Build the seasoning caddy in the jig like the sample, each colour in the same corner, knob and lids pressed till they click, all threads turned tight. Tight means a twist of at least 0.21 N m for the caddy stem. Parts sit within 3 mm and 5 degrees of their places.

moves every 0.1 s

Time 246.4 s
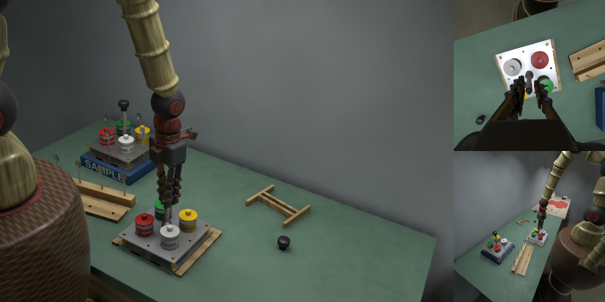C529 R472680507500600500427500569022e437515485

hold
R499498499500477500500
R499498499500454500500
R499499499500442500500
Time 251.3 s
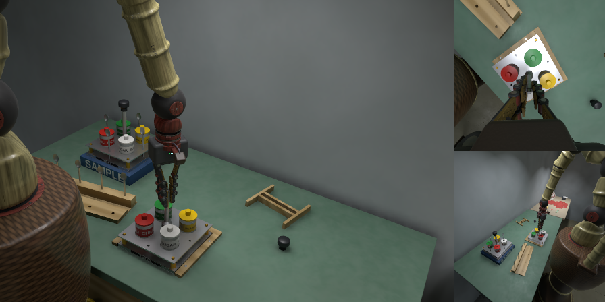C529 R472680507500600500593500537011e437515484

R499498498500559500500
R499498498500559500500
R499498498501559500500
R499498498501559500500
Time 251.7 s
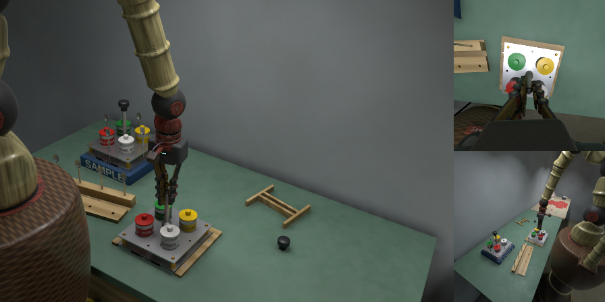C529 R472680507500600500590500457011e437515484

R499498498500559500500
R499498499500559500500
R499498499500560500500
R499498499501560500500
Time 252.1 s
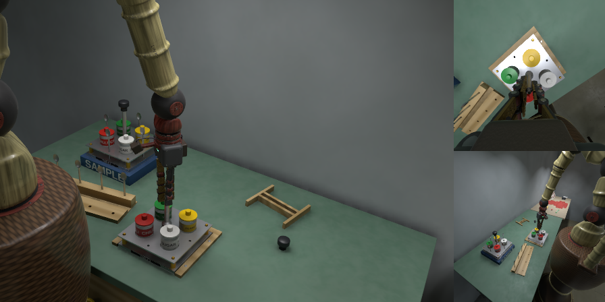C529 R472680507500600500528500404011e437515484

R499498499501559500500
R499498499501559500500
R499498499501559500500
R499498499501559500500
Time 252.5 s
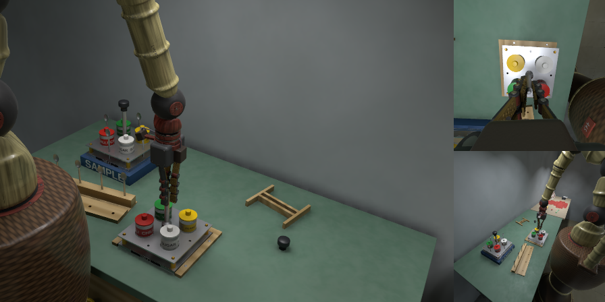C529 R472680507500600500457500410011e437515484

R499498499501559500500
R499498499501559500500
R499498499501559500500
R499498499501559500500
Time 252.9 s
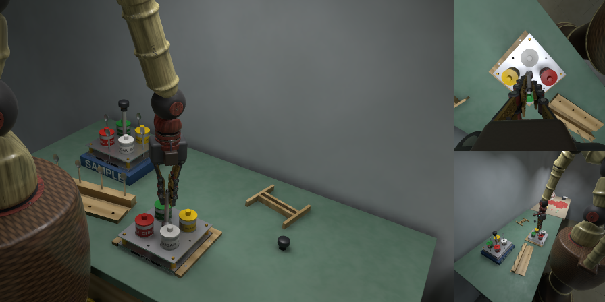C529 R472680507500600500402500481011e437515484

R499498499501559500511
R499498499501559500500
R499498499501555500500
R499498499500536500500
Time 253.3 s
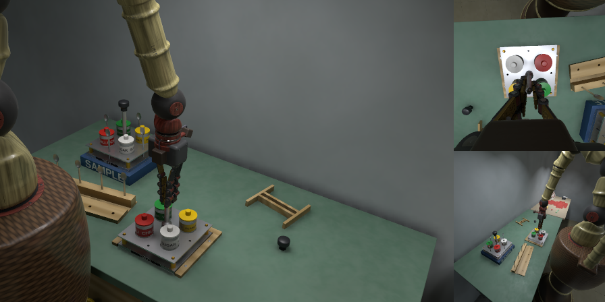C529 R472680507500600500419500558013e437515484

R499498499500515500500
hold
hold
hold
hold
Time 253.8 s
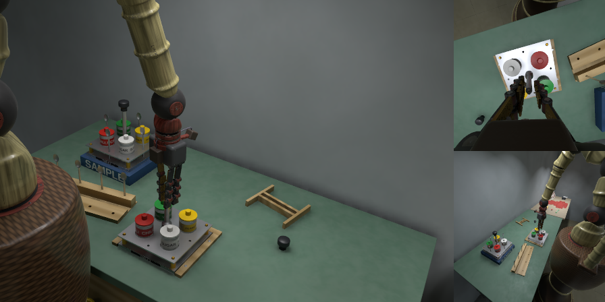C529 R472680507500600500427500569022e437515485

R500498499500477500500
R499498499500454500500
R499499499500442499500
R499499499500441500500
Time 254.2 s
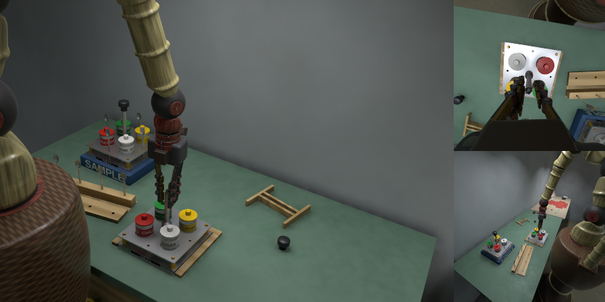C529 R472680507500600500406500534023e437515485

R500499499500441500500
R500498499500441500500
R499499498500441500500
R500498498500441500500
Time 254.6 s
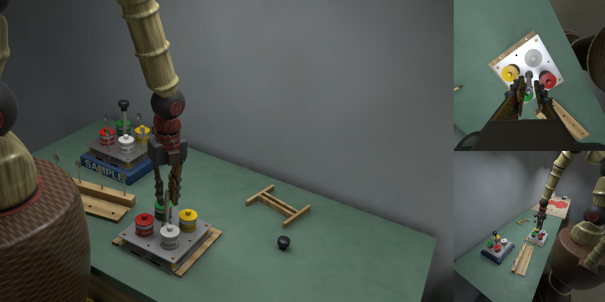C529 R472680507500600500417500444022e437515484

R500498499500442500500
R500498499500442500500
R500499499500441500500
R500499499500441500500
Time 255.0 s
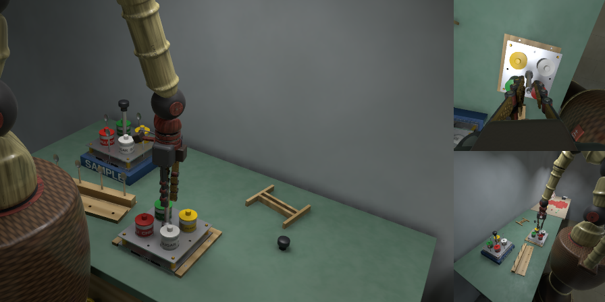C529 R472680507500600500485500401022e437515484

R500499499500441500500
R499499499500441500500
R499498499500441499500
R500498500500441499500
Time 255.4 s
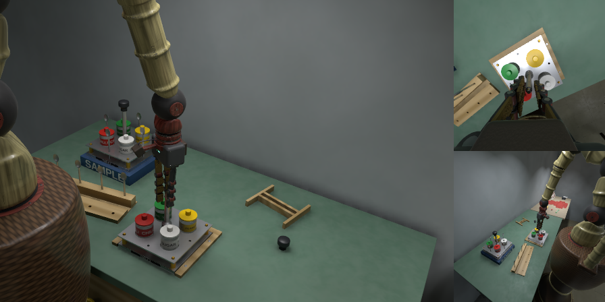C529 R472680507500600500563500422022e437515484

R500498500500441500500
R500499500500441500500
R500499499500442500500
R499499499500442499500
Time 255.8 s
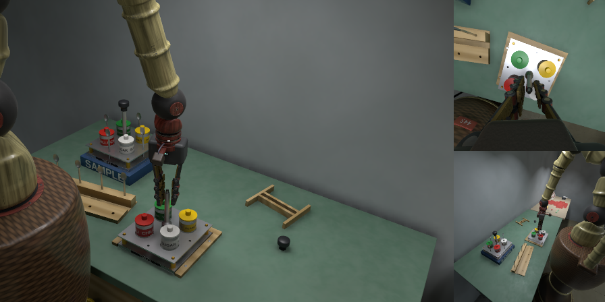C529 R472680507500600500600500494022e437515484

R499498499500441499500
R499498499500441500500
R499499500500441500500
R499499500500441500500
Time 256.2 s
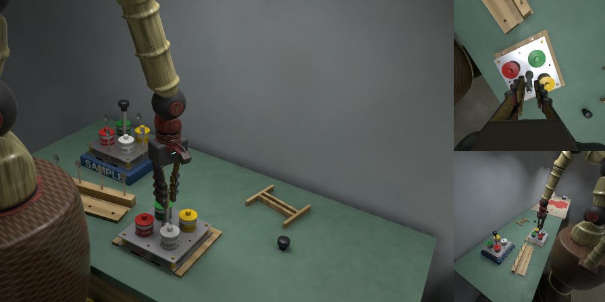C529 R472680507500600500572500569022e437515484

R499499499500441499500
R499498499500441499478
R499499499500441500500
R499498499500445500500
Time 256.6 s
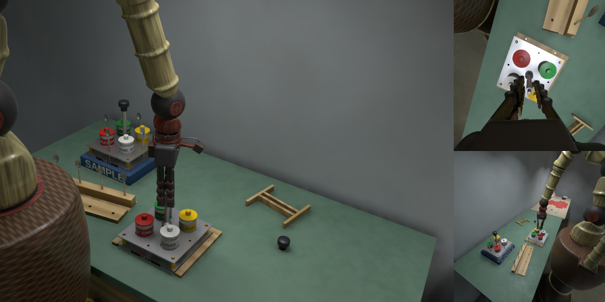C529 R472680507500600500497500600022e437515484

R499499499500465500500
R499498499500486499500
R499499499
R499499499500500500500
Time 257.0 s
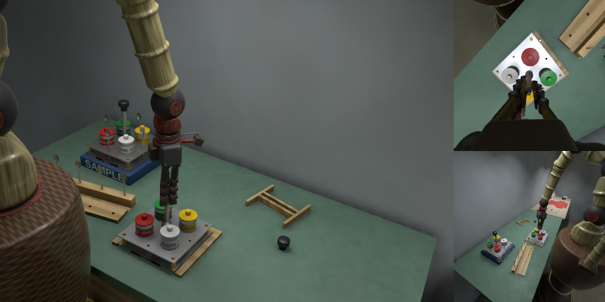C529 R472680507500600500466500594012e437515484

hold
hold
R499499499500523500500
R500499499500546500500
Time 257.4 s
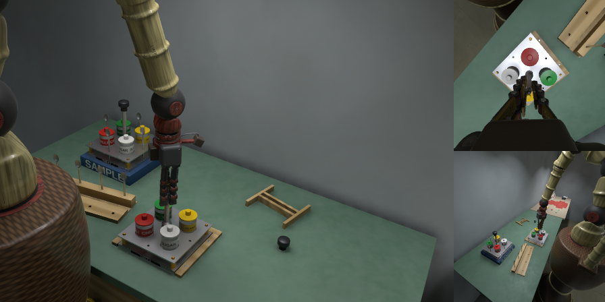C529 R472680508500600500476500597012e437515484

R500499499500558500500
R500499499500559500500
R500499499500559500500
R500499498501558500500
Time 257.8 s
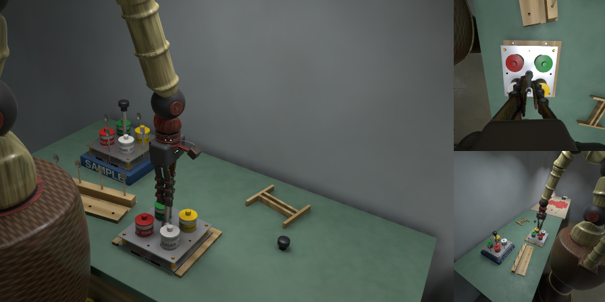C529 R472680508500600500555500584011e437515484

R499499498501558500500
R499499498501559500500
R499499498500559500500
R499498498501559501500
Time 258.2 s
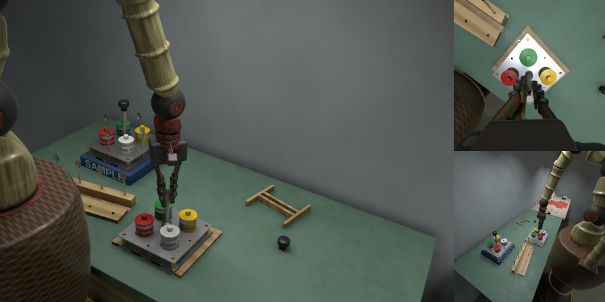C529 R472680507500600500599500516011e437515484

R499498498501559500500
R499498498500559500500
R499498498500559500500
R499498498500559501500
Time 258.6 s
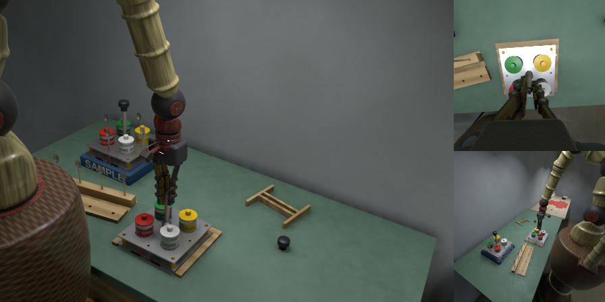C529 R472680507500600500579500438011e437515484

R499498498500559501500
R499498498501559500500
R499498499501559500500
R499498499501559500500
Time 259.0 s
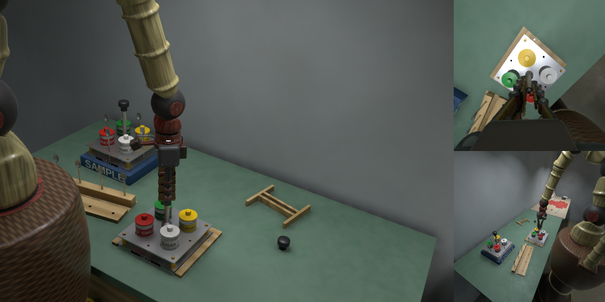C529 R472680507500600500507500400011e437515484

R499498499501559500500
R499498499501559500500
R499498499501559500500
R499498499501559500500
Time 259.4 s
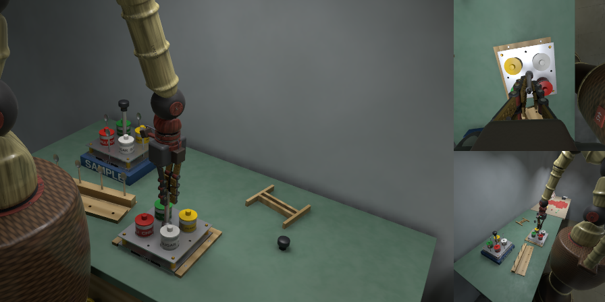C529 R472680507500600499431500427011e437515484

R499498499501559500500
R499498499501559500500
R499498499501559500500
R499498499501559500511
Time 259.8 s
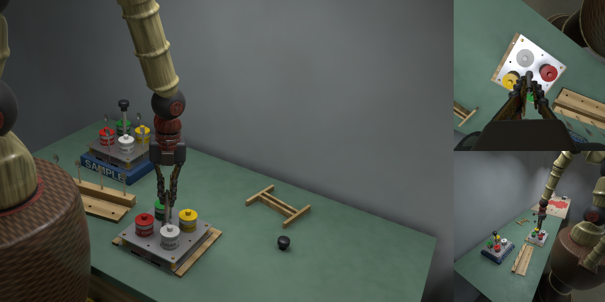C529 R472680507500600500400500502011e437515484

R499498499501559500500
R499498499501555500500
R499498499500535500500
R499498499500514500500
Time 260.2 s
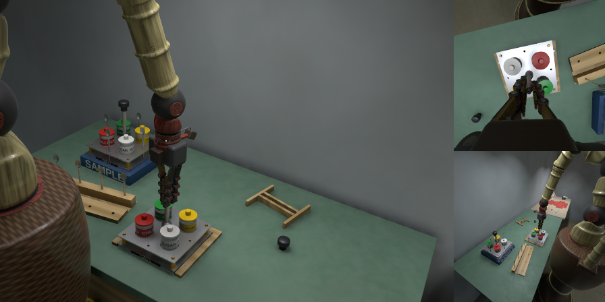C529 R472680507500600500424500565012e437515484

hold
hold
hold
hold
hold
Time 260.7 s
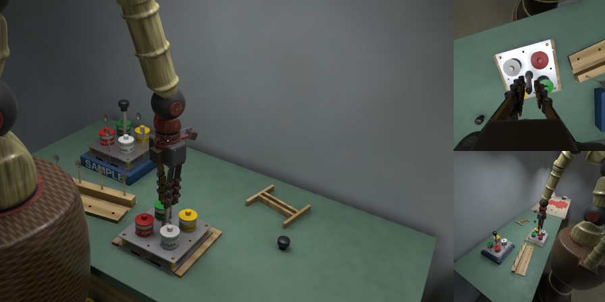C529 R472680507500600500427500568022e437515484

R500498499500477500500
R499498499500454500500
R499499499500442500500
R499499498500442500500
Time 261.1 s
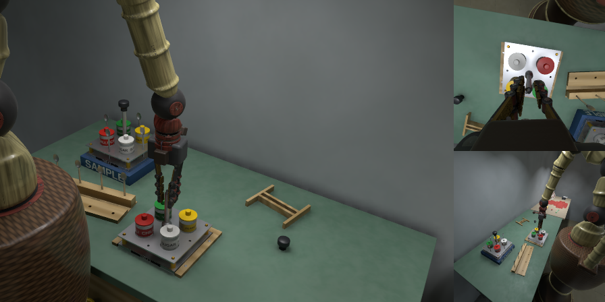C529 R472680507500600500403500524022e437515484

R500499498500441500500
R500498499500441500500
R499498499500441500500
R499498499500442500500
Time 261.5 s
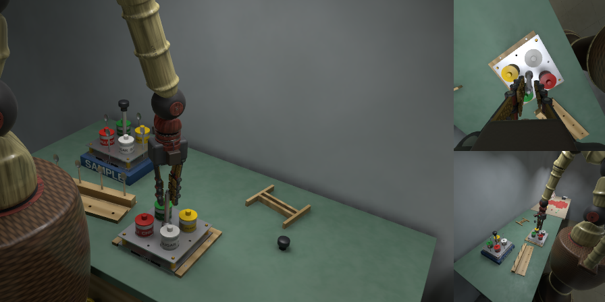C529 R472680507500600500417500444023e437515484

R500499499500442500500
R500499499500441500500
R500499499500441500500
R500498499500441500500
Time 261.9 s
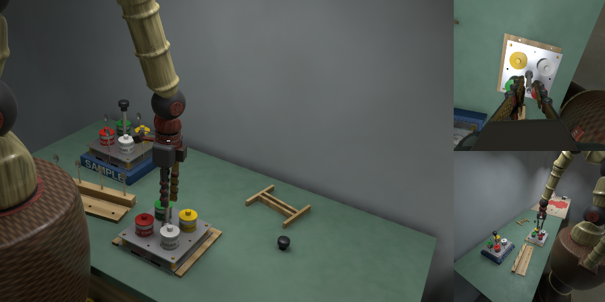C529 R472680507500600500475500403022e437515484

R500498499500441500500
R500499499500441500500
R499499499500442500500
R500499499500442500500
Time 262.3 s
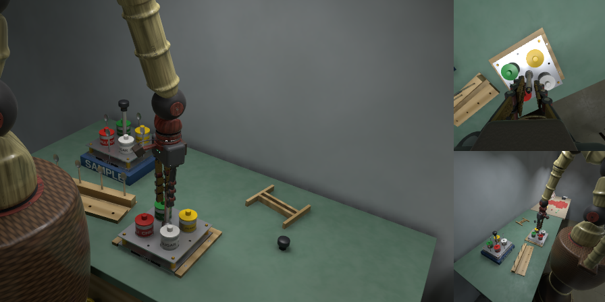C529 R472680507500600500563500422022e437515484

R500498500500441500500
R500498500500441500500
R499498500500441499500
R499499499500441499500
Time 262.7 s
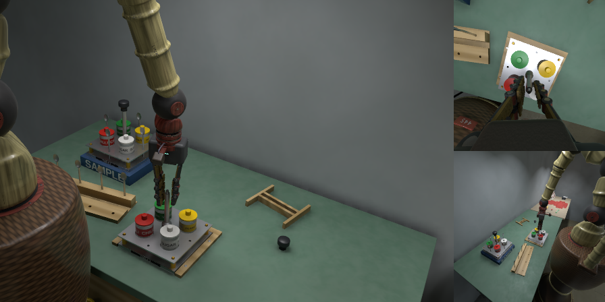C529 R472680507500600500600500494022e437515484

R499499499500441500500
R499499499500442500500
R500498500500442500500
R499498499500441500500
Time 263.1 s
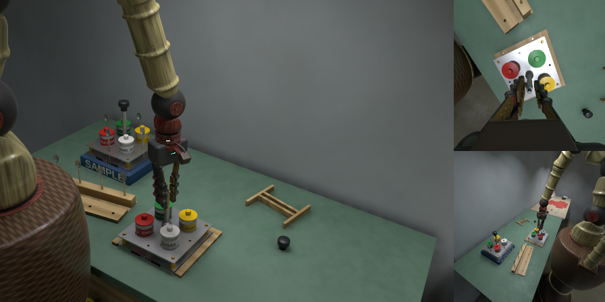C529 R472680507500600500579500561023e437515485

R499498499500441500500
R499499499500441500478
R499499500500441500500
R499499499500445500500
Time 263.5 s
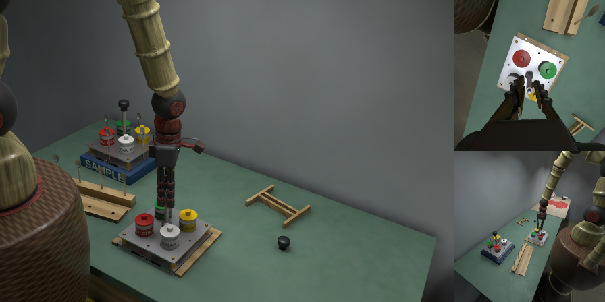C529 R472680507500600500497500600022e437515485

R499499499500465500500
R500498499500486500500
hold
hold
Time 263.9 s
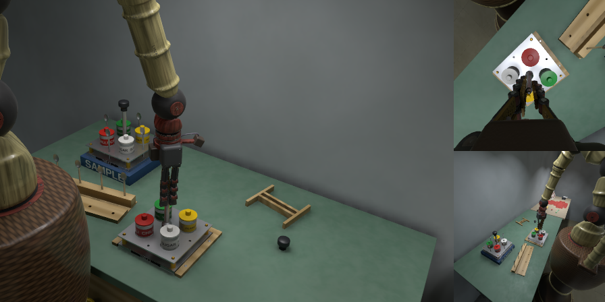C529 R472680507500600499466500594013e437515485

hold
hold
hold
hold
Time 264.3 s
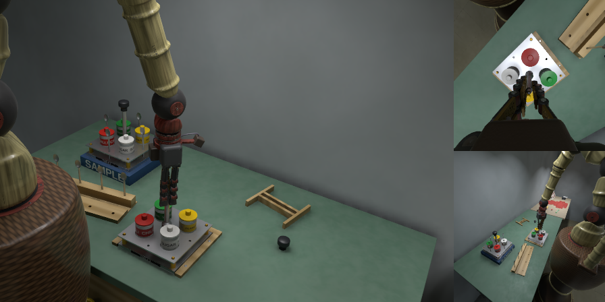C529 R472680507500600500466500594012e437515485

R500498499
hold
hold
R500498499501523499500
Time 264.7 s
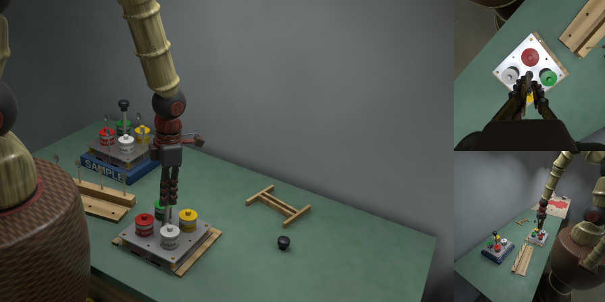C529 R472680507499600500467500594012e438515485

R500498499501546499500
R500498499500557500500
R500498499500558500500
R500498499500559500500
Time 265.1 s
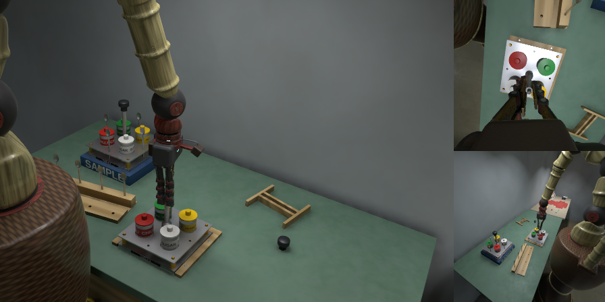C529 R472680508500600500536500593011e437515485

R500498499500559500500
R500498498500559500500
R500498498501559500500
R500498498501559500500
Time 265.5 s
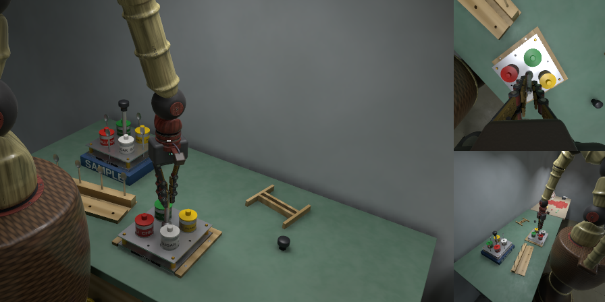C529 R472680507500600500593500536011e437515485

R500498498500559500500
R500498498500559500500
R500498498500558500500
R500498498500558500500
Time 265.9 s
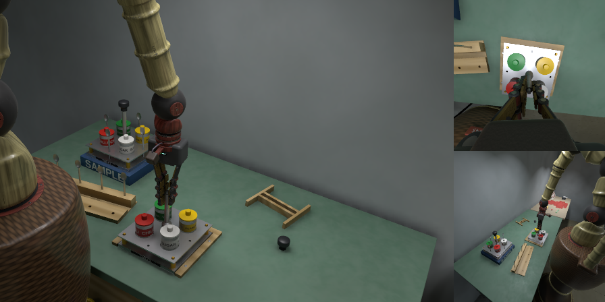C529 R472680507500600500590500455011e438515485

R500498498500559500500
R499498498501559500500
R499498499501559500500
R499498499501559500500
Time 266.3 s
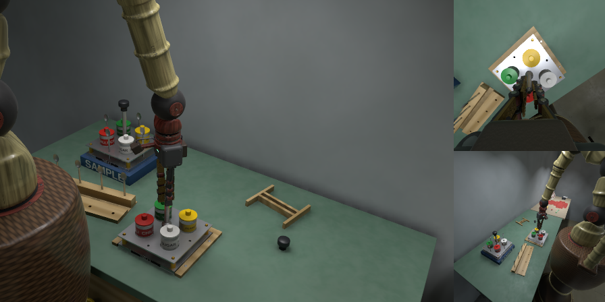C529 R472680507500600500528500404011e437515484

R499498499501559500500
R499498499501559500500
R500498499501559500500
R500498499501559500500
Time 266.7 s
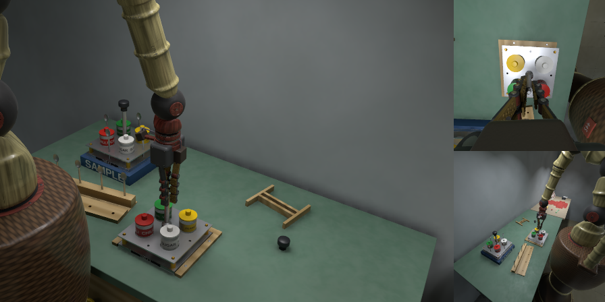C529 R472680507500600499448500415011e437515485

R500498499501559500500
R500498499501559500500
R500498499501559500500
R500498499501558500500
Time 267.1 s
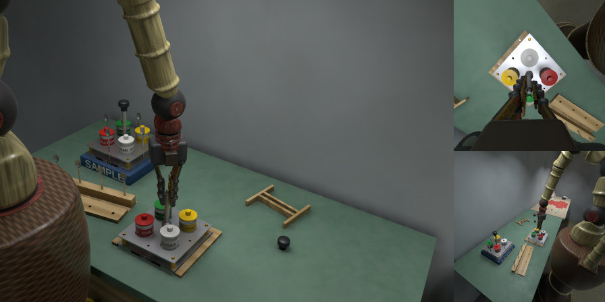C529 R472680507500600500402500481011e438515485

R500498499501558500511
R500498499501559500500
R500498499500555500500
R500498499500536500500
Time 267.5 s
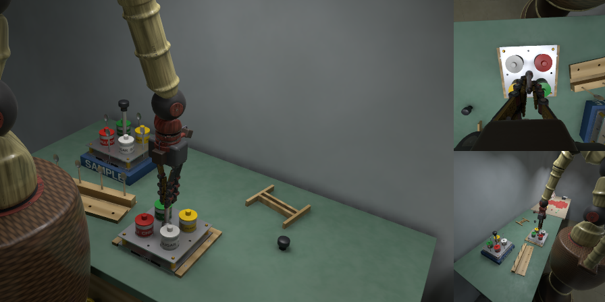C529 R472680507500600500419500558011e438515485

hold
hold
R499499499500500500500
hold
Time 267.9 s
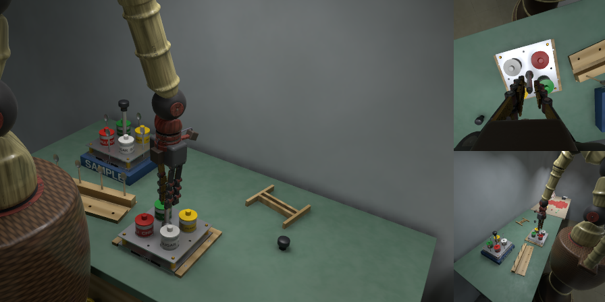C529 R472680507500600500427500568023e438515485

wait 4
R499499499
hold
hold
R499499499500478499500
R499499499500456499500
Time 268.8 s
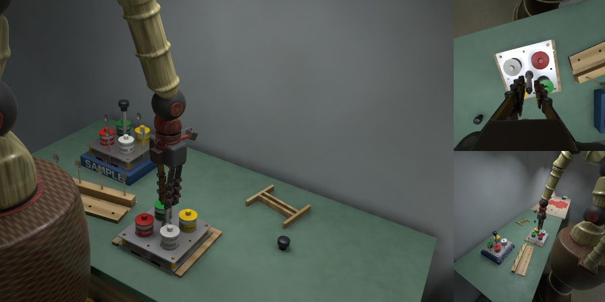C529 R472680507500600500421500561022e438515485

R499498499500445500500
R500498499500445500500
R500499499500445500500
R499499498500445500500
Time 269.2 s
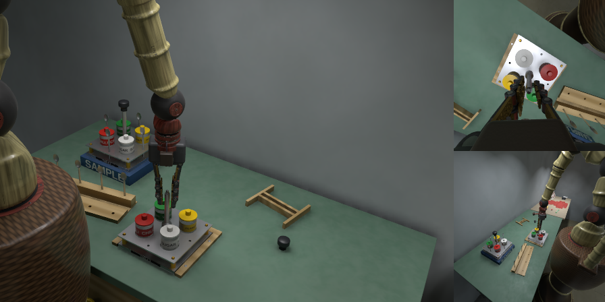C529 R472680507500600500401500488022e438515485

R499498499500445500500
R500498499500444500500
R500498499500444500500
R500499499500445500500
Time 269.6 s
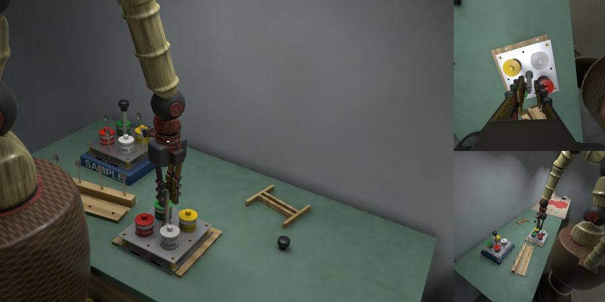C529 R472680507500600500439500421022e438515485

R500499499500445500500
R500499499500444500500
R500498499500444500500
R499498499500445499500
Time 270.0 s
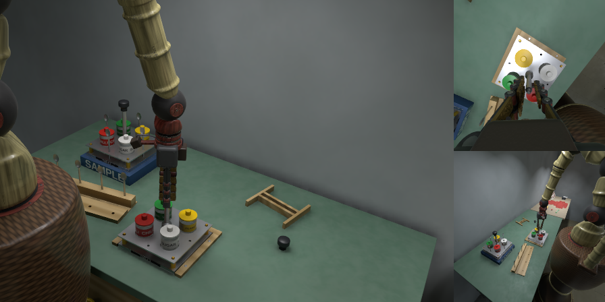C529 R472680507500600500512500401022e438515485

R499499499500445499500
R499499499500444500500
R500499500500444500500
R500498500500445500500
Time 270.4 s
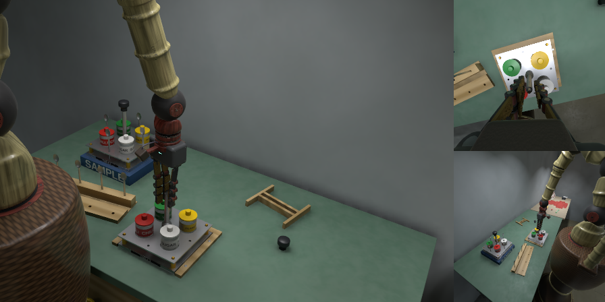C529 R472680507500600500573500431022e438515485

R500499499500445499500
R500498499500444499500
R499499499500444500500
R499498500499445500500
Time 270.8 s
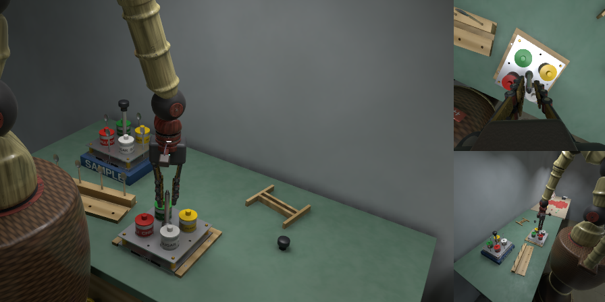C529 R472680507500600500599500512022e438515484

R499499499500445500500
R499498499500444499500
R499499499500444499500
R499498500500445500478
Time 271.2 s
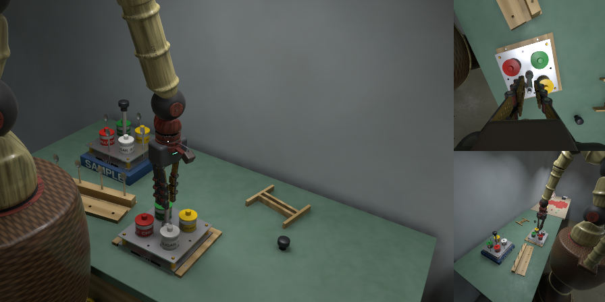C529 R472680507500600500561500579022e437515485

R499499499500445500500
R500499499500448500500
R499499499500466500500
hold
